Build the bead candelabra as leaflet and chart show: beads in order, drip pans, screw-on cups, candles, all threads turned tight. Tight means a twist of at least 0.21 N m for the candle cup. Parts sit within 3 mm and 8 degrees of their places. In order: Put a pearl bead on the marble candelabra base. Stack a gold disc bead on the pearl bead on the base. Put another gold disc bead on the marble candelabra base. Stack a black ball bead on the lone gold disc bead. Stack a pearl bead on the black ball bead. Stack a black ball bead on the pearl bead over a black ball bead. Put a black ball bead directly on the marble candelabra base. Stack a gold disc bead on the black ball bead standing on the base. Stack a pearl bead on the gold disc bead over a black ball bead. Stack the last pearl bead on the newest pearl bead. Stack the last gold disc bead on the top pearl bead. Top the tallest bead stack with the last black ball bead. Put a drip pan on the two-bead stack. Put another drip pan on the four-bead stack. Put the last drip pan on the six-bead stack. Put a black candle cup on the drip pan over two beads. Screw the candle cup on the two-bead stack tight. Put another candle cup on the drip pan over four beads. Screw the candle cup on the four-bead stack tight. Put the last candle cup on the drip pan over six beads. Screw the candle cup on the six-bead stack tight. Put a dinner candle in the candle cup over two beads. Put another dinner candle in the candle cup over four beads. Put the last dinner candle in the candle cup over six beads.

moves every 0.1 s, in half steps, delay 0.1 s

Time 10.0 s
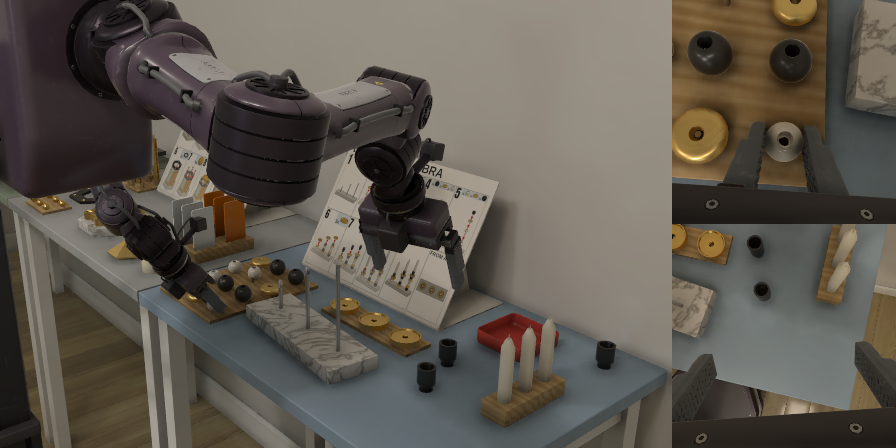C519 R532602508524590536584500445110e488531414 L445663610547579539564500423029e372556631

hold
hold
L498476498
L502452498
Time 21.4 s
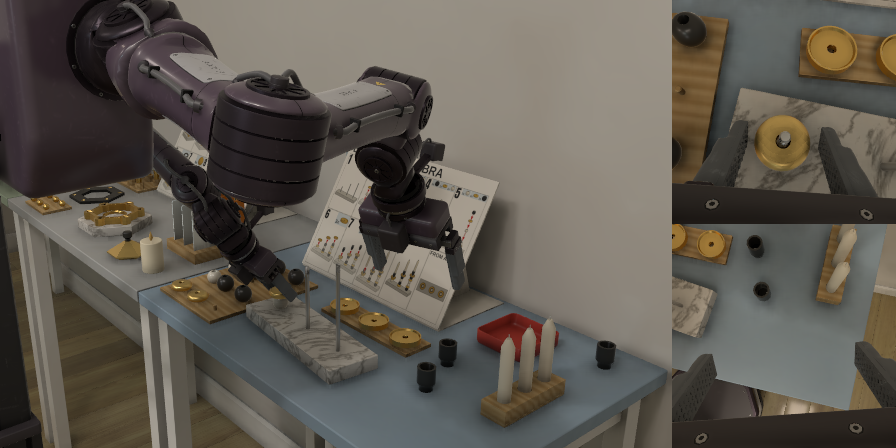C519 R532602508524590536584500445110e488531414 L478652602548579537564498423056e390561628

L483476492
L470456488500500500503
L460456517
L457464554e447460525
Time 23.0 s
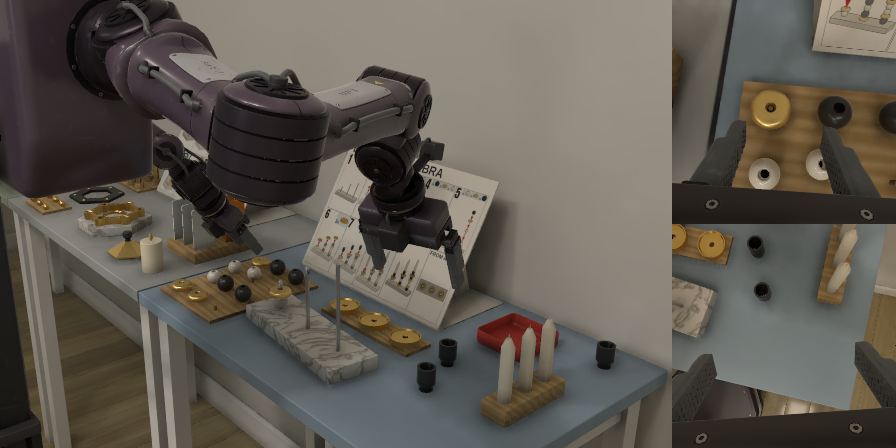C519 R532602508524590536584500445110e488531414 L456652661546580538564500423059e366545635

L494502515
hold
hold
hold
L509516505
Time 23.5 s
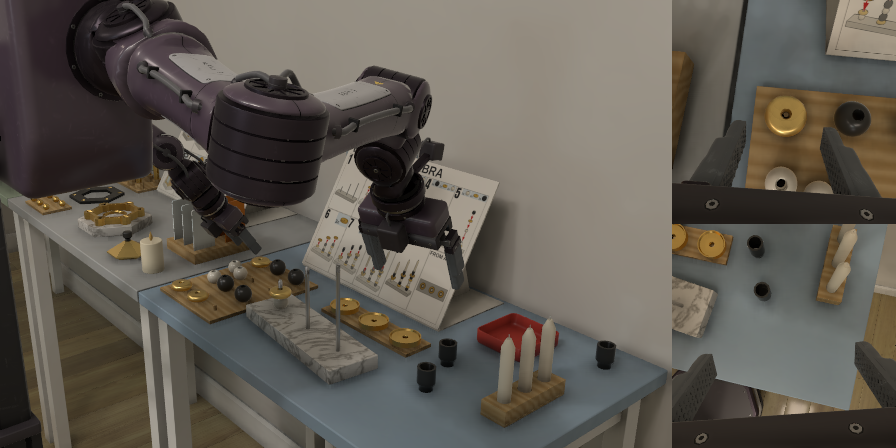C519 R532602508524590536584500445110e488531414 L456652662546580538564500423059e365545635

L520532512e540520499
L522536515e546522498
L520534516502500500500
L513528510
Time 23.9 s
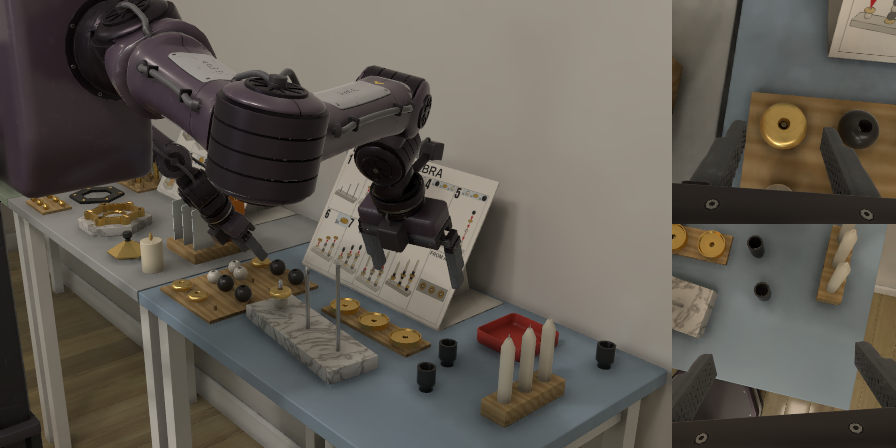C519 R532602508524590536584500445110e488531414 L460659665546580538564500423059e374550635

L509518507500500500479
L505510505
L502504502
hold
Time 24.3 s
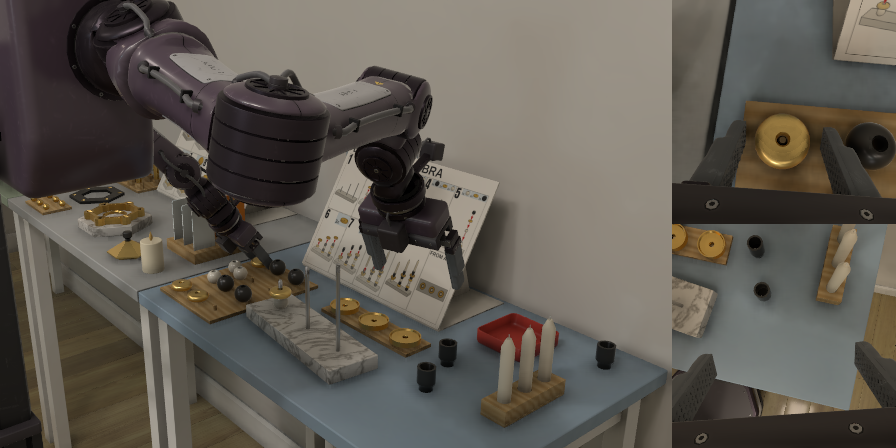C519 R532602508524590536584500445110e487531414 L462663666546580538564500423049e377552634

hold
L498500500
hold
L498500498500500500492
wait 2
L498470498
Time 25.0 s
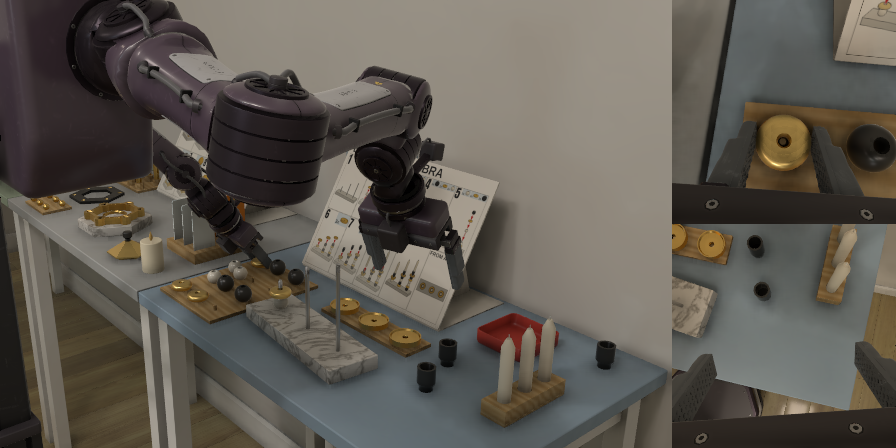C519 R532602508524590536584500445110e488531414 L462663667546580538564500423043e377552634

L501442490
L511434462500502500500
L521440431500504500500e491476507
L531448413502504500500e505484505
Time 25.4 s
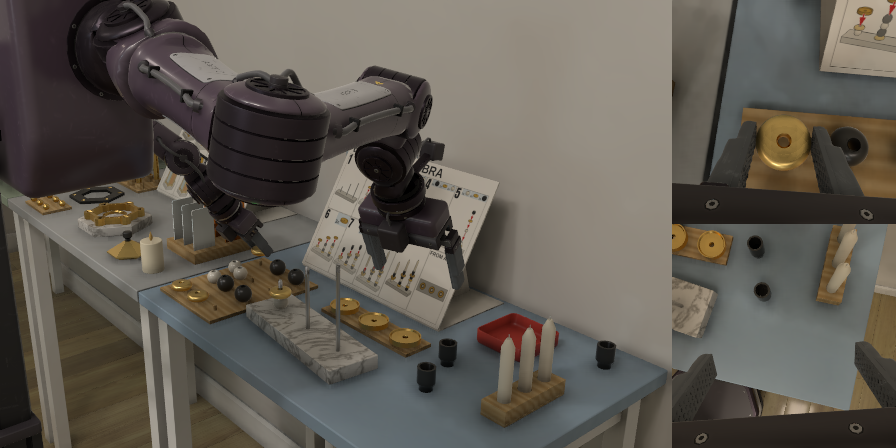C519 R531602508524590536584500445110e487531414 L465650658547580538562500422043e372546636

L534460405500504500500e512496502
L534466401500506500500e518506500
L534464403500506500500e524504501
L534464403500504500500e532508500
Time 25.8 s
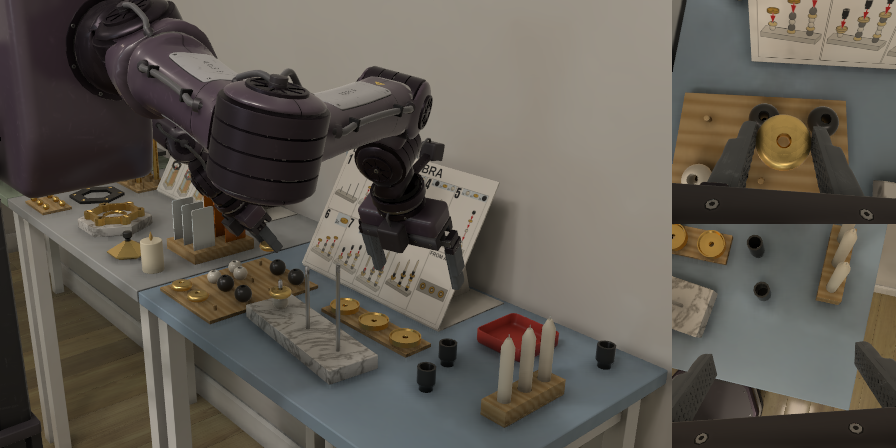C519 R532602508524590536584500445110e488531414 L471643639548580536560501420043e375546636

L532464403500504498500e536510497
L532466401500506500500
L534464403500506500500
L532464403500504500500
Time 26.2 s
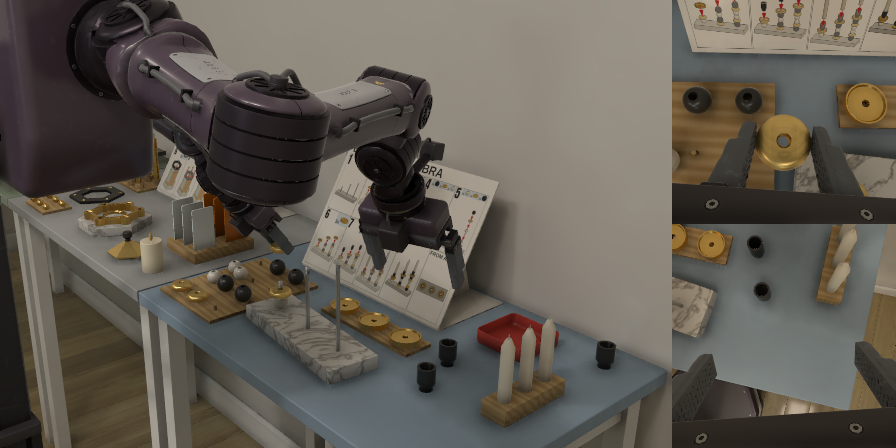C519 R532602508524590536584500445110e488531414 L479635618550580534556500417043e384549635

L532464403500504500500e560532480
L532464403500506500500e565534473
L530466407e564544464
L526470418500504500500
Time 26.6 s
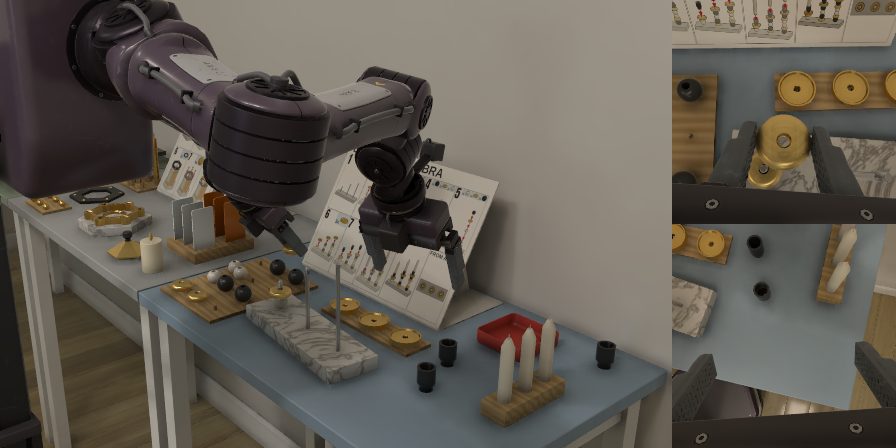C519 R532602508524590536584500445110e488531414 L486627596551580532553500415043e397558628

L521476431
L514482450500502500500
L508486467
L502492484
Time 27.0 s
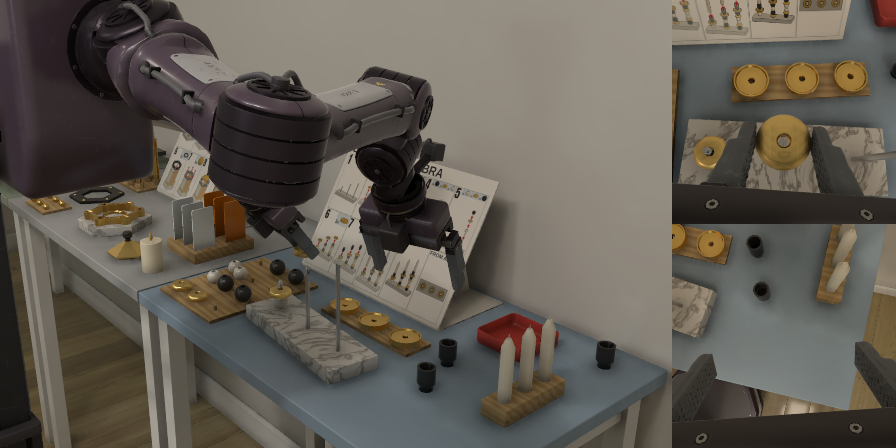C519 R532602508524590536584500445110e488531414 L491622582552580531552500414043e404566620

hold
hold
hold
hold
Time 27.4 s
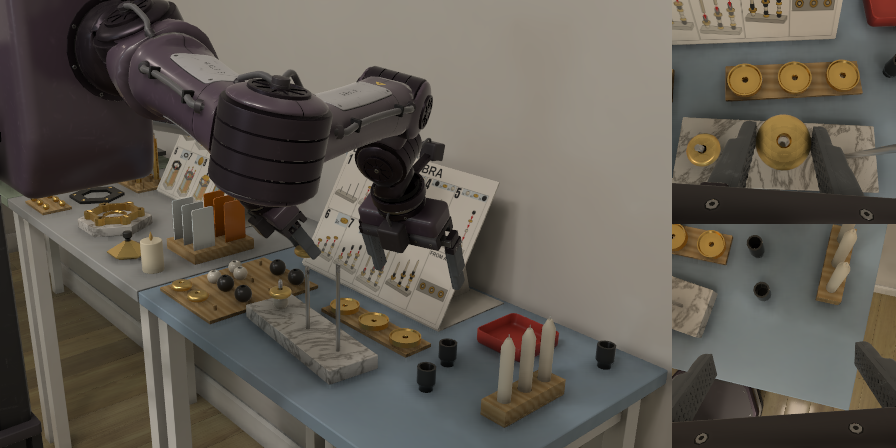C519 R532602508524590536584500445110e488531414 L491622581552580531552500414043e404567619

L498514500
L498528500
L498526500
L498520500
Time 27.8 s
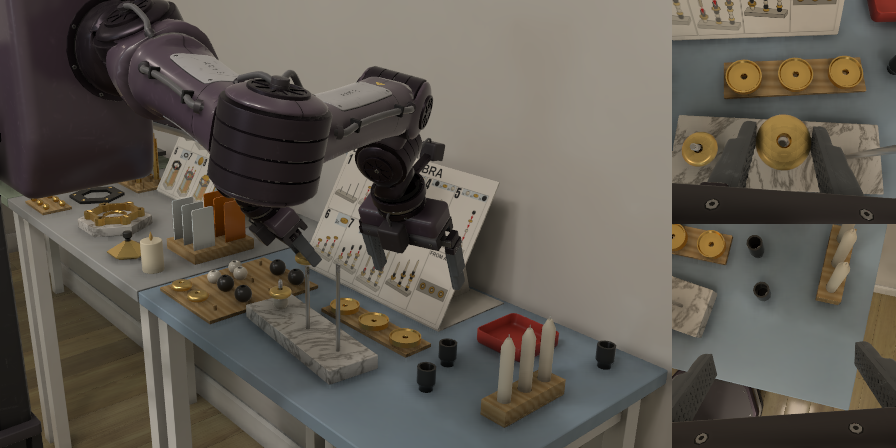C519 R532602508524590536584500445110e488531414 L492627581552580532552500414043e405564621

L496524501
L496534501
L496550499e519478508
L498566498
